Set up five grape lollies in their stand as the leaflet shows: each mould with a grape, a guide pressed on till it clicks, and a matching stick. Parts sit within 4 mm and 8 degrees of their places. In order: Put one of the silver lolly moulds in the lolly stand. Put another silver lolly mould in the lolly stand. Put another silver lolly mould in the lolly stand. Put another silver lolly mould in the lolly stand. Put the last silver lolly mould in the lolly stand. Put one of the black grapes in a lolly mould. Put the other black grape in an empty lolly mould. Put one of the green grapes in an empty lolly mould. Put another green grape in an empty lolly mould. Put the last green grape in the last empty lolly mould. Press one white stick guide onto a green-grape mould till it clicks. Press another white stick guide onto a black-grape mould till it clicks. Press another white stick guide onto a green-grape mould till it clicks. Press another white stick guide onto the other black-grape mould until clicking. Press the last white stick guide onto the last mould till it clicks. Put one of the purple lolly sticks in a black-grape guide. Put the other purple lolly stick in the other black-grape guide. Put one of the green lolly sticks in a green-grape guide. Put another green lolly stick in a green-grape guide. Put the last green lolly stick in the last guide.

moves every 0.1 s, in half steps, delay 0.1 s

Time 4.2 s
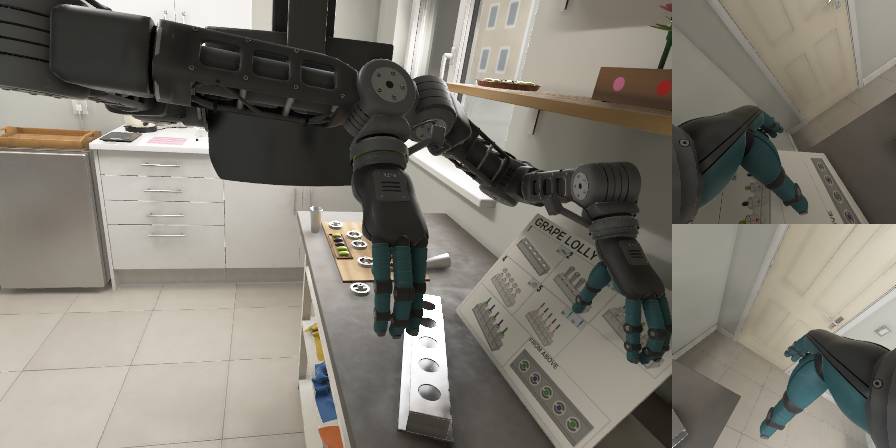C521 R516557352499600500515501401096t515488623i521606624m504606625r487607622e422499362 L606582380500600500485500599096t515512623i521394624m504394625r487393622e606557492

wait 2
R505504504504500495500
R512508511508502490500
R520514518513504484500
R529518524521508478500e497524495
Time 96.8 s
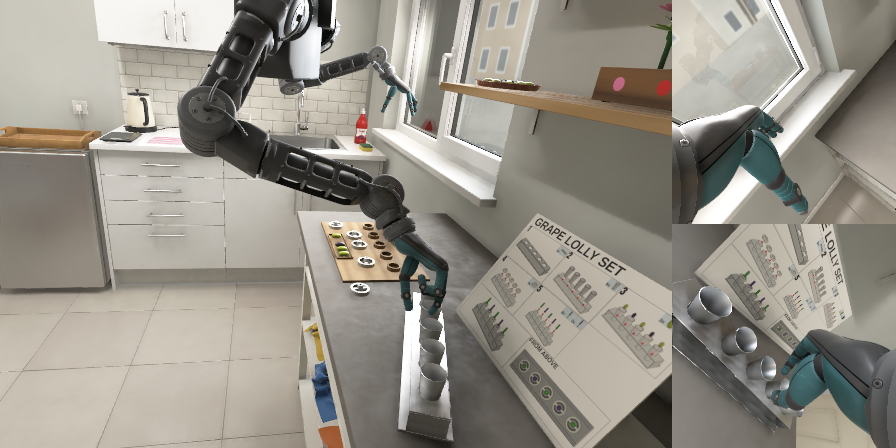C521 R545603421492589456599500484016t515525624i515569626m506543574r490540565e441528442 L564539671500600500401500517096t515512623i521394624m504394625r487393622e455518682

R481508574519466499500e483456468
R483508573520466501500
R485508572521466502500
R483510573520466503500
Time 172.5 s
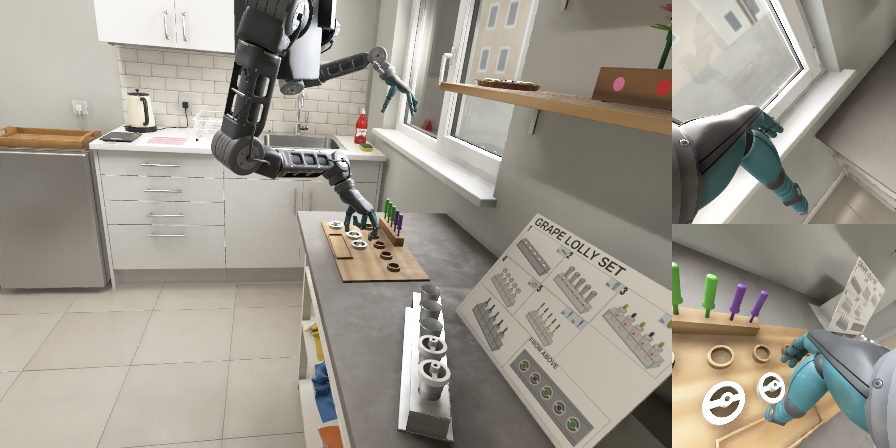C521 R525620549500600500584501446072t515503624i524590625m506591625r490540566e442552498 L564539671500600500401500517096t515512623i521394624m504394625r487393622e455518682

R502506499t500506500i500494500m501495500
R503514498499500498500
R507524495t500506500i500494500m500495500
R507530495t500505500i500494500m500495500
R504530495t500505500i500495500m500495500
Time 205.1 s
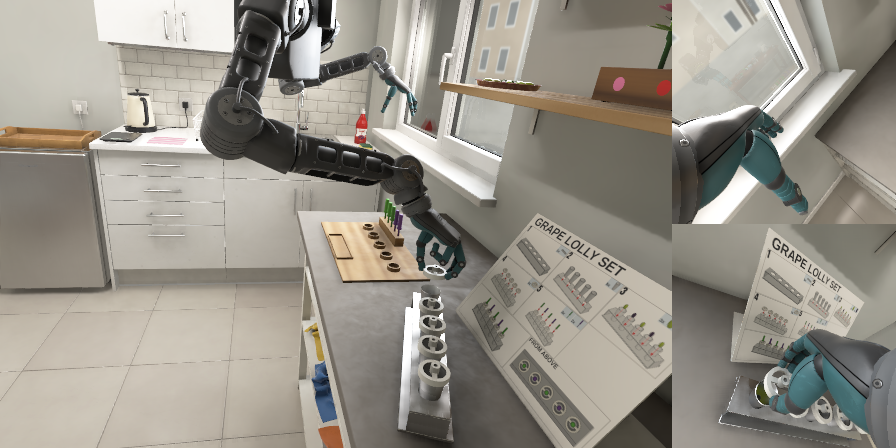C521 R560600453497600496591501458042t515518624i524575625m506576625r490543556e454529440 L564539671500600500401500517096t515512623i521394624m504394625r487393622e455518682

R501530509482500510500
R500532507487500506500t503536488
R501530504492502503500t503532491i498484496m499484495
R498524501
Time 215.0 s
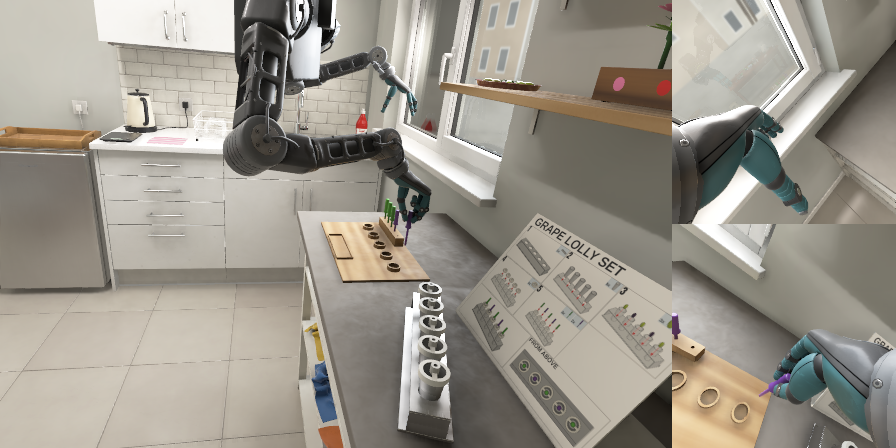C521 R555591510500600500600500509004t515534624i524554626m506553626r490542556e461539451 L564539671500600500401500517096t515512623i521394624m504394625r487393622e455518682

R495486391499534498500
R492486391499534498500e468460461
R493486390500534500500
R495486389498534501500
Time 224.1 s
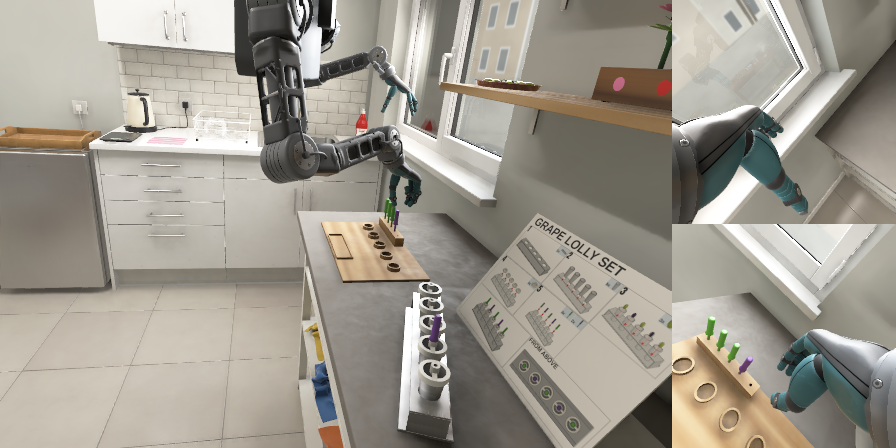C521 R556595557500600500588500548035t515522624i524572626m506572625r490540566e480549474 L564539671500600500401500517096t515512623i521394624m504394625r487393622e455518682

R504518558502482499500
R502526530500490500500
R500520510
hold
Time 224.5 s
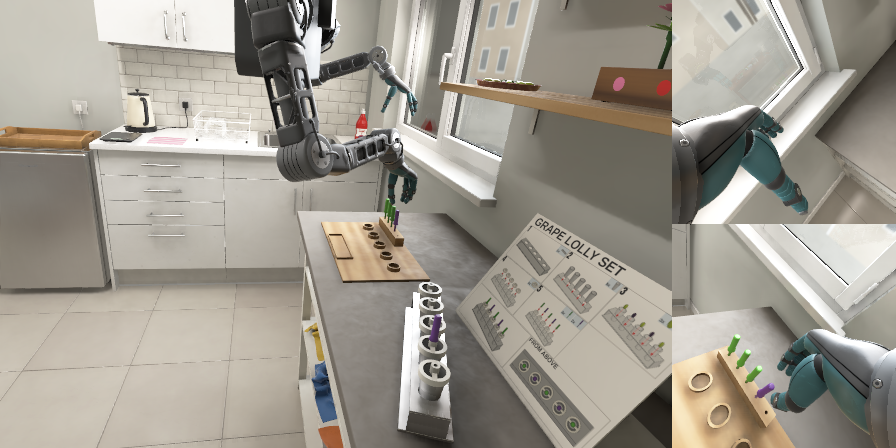C521 R556598568500600500582500558035t515522624i524572626m506572625r490540566e484549479 L564539671500600500401500517096t515512623i521394624m504394625r487393622e455518682

R500500500
hold
hold
R500508500t500504500i500494500m500495500
R500518500
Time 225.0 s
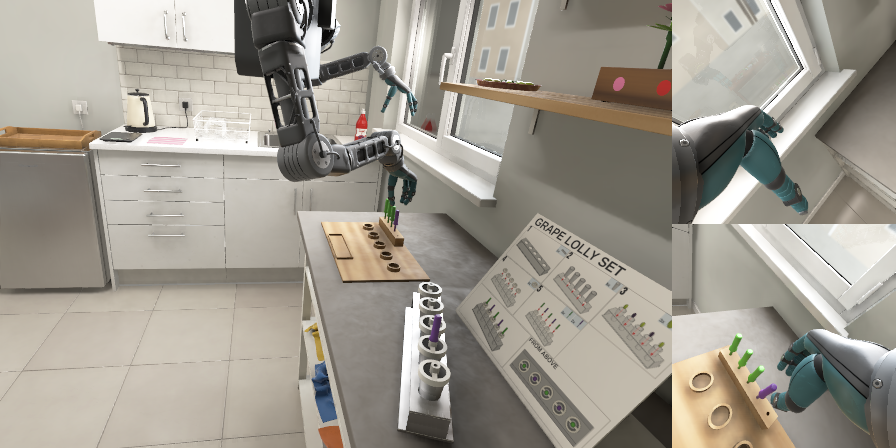C521 R556599568500600500581500558033t515523624i524571626m506571625r490540566e484549479 L564539671500600500401500517096t515512623i521394624m504394625r487393622e455518682

R500530500t500504500i500494500m500495500
R500538500t500504500i500494500m500495500
R500542500502500499500i500494500m500495500
R500540500t500504501i500493500m500495500
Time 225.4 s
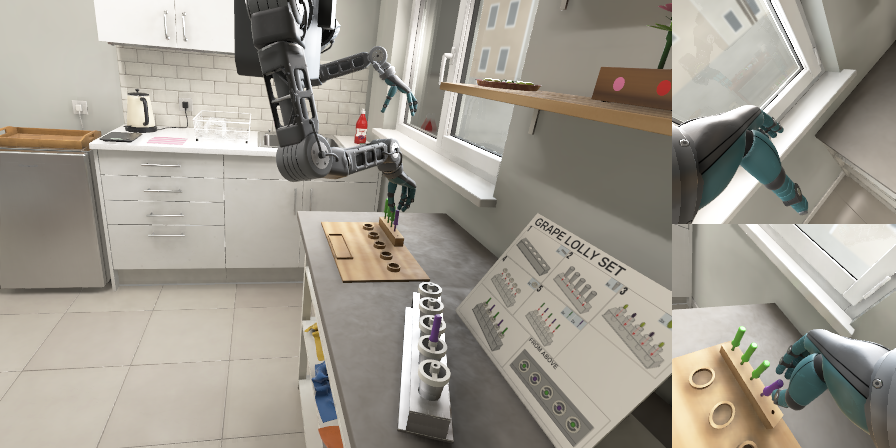C521 R556606568500600500581500558022t515527624i524564626m506565626r490540566e484549480 L564539671500600500401500517096t515512623i521394624m504394625r487393622e455518682

R500530500t500504500i500493500m500495500
R500516500t500505500i500493500m500495500
R500506500t500506500i500493500m500494500
R502502499t500505500i499494499m500494500
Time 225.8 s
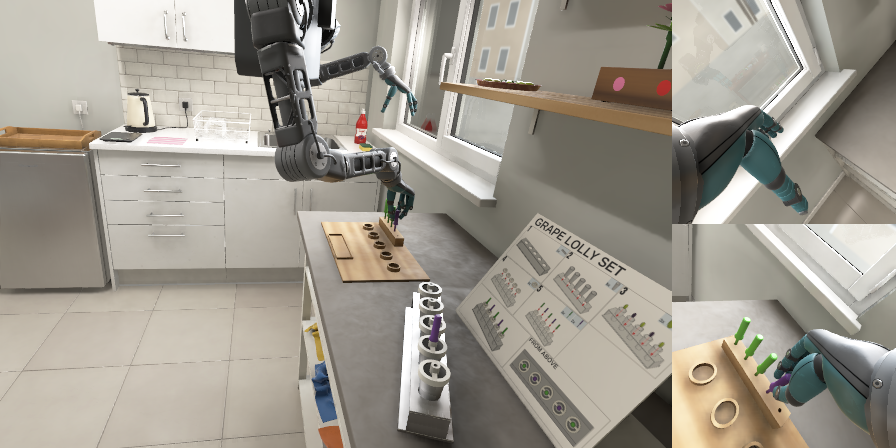C521 R556611568500600500581499558008t515533625i524554626m506558626r490540566e483550481 L564539671500600500401500517096t515512623i521394624m504394625r487393622e455518682

Rt500505500m500494500
Rt500504499i499497499m500498499
Rt501509497i499496499m500498498r500500498
Rt501512496i499495498m500497497r500500497
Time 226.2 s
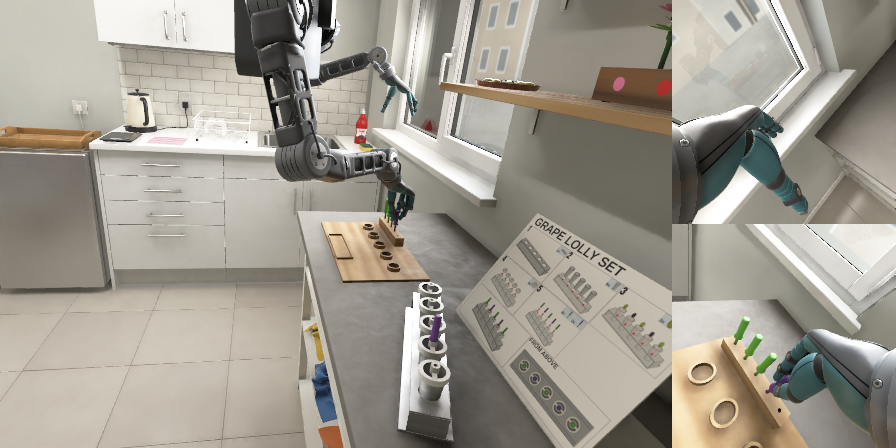C521 R556611568501600500581499558005t515534625i524552626m506556626r490540566e483550481 L564539671500600500401500517096t515512623i521394624m504394625r487393622e455518682

R500498500t501510496m500495497r500500497
R500484500t501509497i499494498m500494497r500500497
R500464500t501507498i499495499m500494498r500500497
R500444497500502500500r500500497
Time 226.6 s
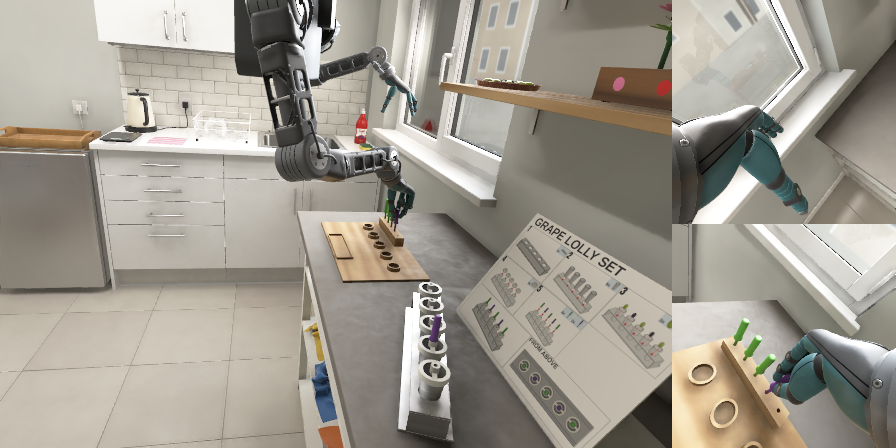C521 R556608568501600501581499558003t515535624i525551626m507556626r490540561e483550481 L564539671500600500401500517096t515512623i521394624m504394625r487393622e455518682

R500434490r500500497
R498446470500508500500t500509498i499497499m499495498r500501498
R499466442500516500500
R497480416498524501500r500501499e470490450
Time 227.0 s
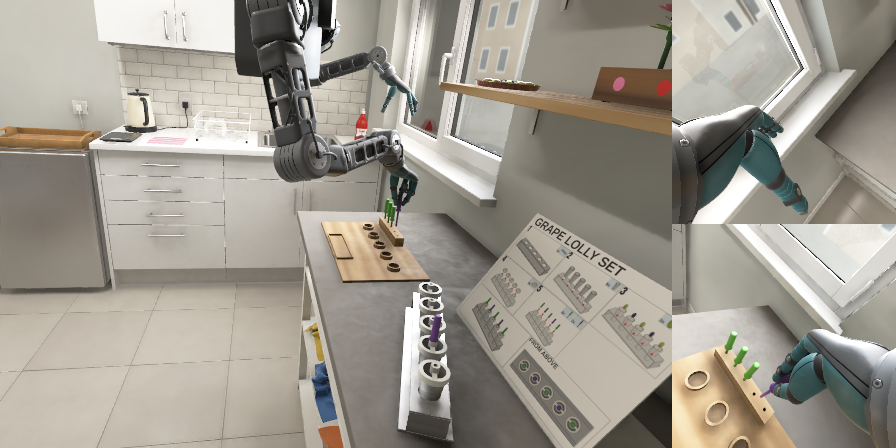C521 R556597562501600501585499553003t515535625i524550626m506556626r490541558e481549476 L564539671500600500401500517096t515512623i521394624m504394625r487393622e455518682

R499484401498528501500t501510497i499497499r500501499
R500486392500530500500m500494497
R498486389500532500500r500501499
R499484391500532500500t501510497i498496499
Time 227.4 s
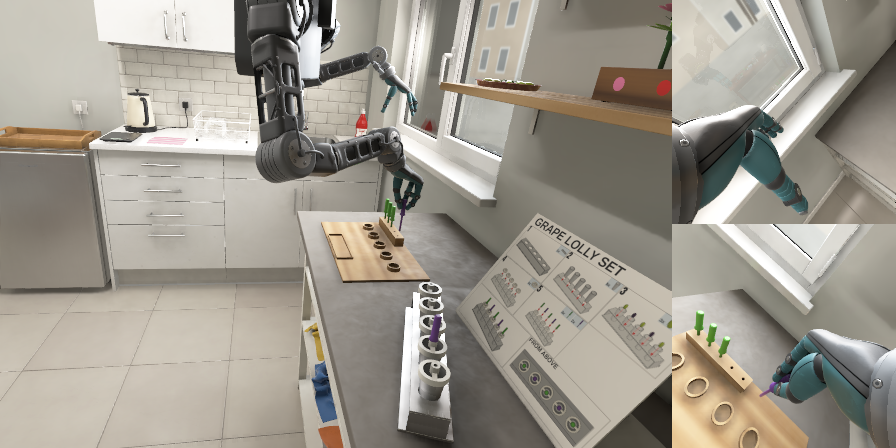C521 R556593540500600500594500533003t515535625i524550626m506556626r490542557e472546463 L564539671500600500401500517096t515512623i521394624m504394625r487393622e455518682

R499486394500532500500t501511497m499493497r499501499
R497486392500530500500
R497486392498530501500r500500499e466470448
R499484391498532501500t501510497
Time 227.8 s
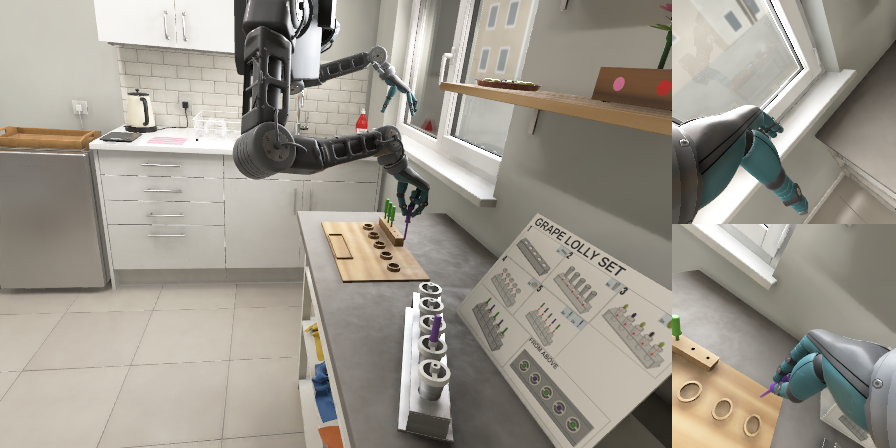C521 R556591520500600501599500514002t515536625i524550626m506556626r489543556e465542456 L564539671500600500401500517096t515512623i521394624m504394625r487393622e455518682

R501486390500532500500
R499486391500530500500
R497486392500530500500
R499484394498532501500
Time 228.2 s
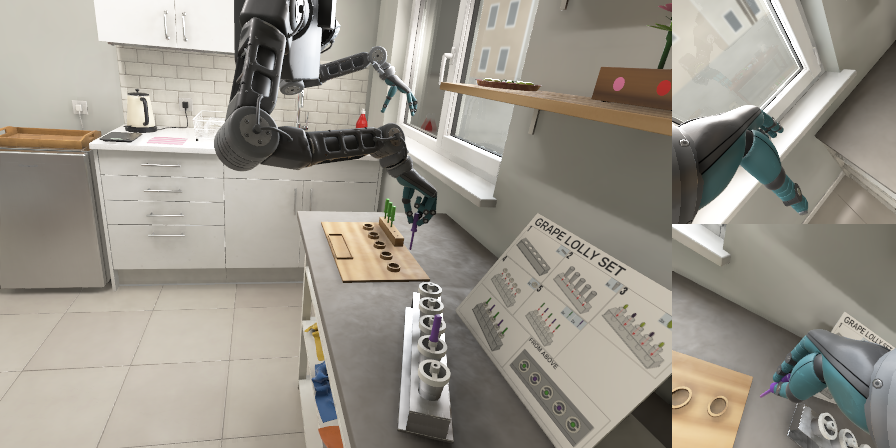C521 R556588496500600501600500491002t515536625i524550626m505556626r490543556e458535446 L564539671500600500401500517096t515512623i521394624m504394625r487393622e455518682

R497486392498532501500e477462464
R499486391499530498500e480460465
R501486390499530498500e481460469
R499486391500532500500e484464474
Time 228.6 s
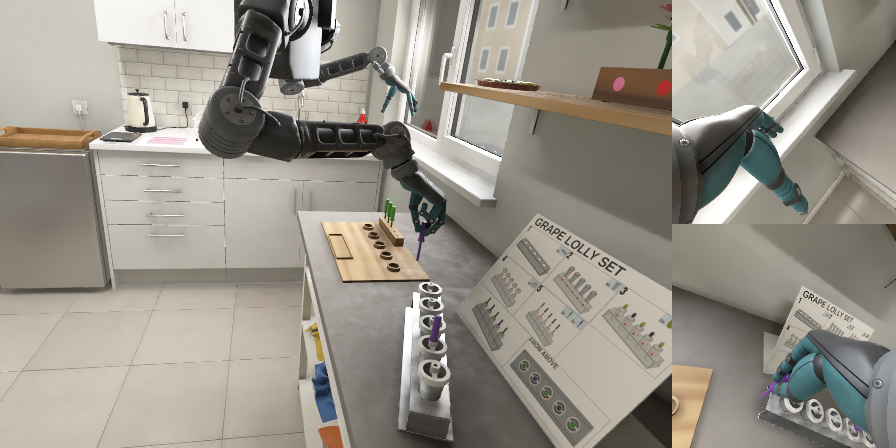C521 R555585473500600500595500469002t515536625i524550626m505556626r490543556e452527438 L564539671500600500401500517096t515512623i521394624m504394625r487393622e455518682

R500484392500532500500
R497484392498532501500
R499486394498530501500
R499490405500526500500
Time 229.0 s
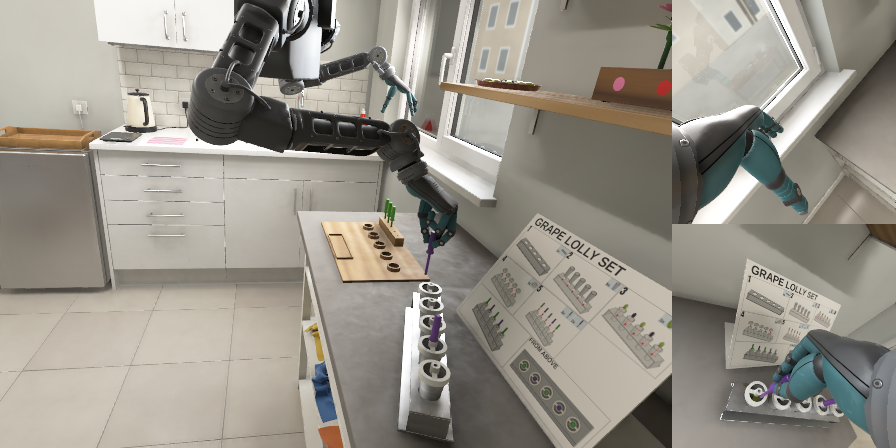C521 R555581448500600500584500446002t515536625i524550626m505556626r490543556e449518432 L564539671500600500401500517096t515512623i521394624m504394625r487393622e455518682

R499496422500522500500
R500510451500514500500
R500520476498508501500
R499516491t500510497i499497499m500493496
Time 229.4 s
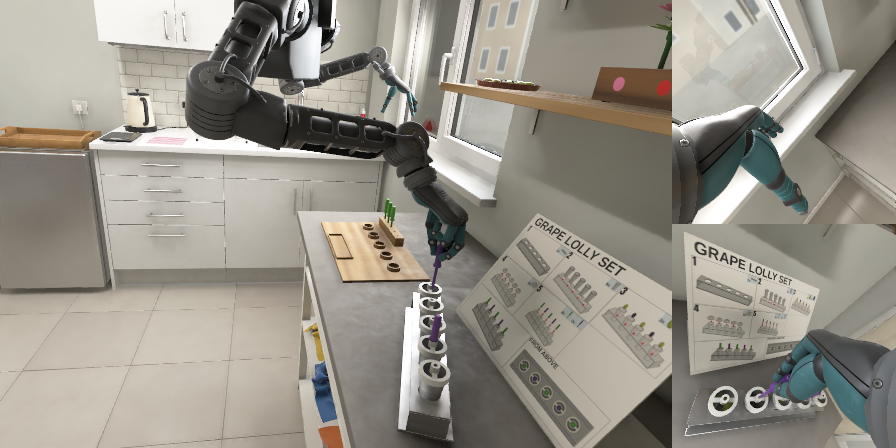C521 R555583436500600500577501436002t515536625i524550626m505556626r490543556e448518432 L564539671500600500401500517096t515512623i521394624m504394625r487393622e455518682

hold
R500502500499500498500
hold
hold
